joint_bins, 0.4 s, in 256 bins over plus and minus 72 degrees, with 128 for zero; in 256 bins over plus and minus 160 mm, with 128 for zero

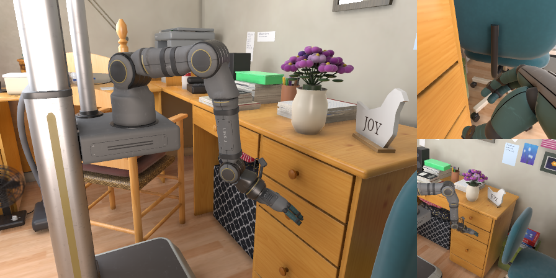R joints 54 74 5 101 -2 -50 53, 417 -346 129, 71 0 -71, 0 -100 0, 46, tips 13 10 104, 17 69 106, 3 68 105. Torso joints 453. Camera -120 -892 587, 42 85 -30, 90 -44 0

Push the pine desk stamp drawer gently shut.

done
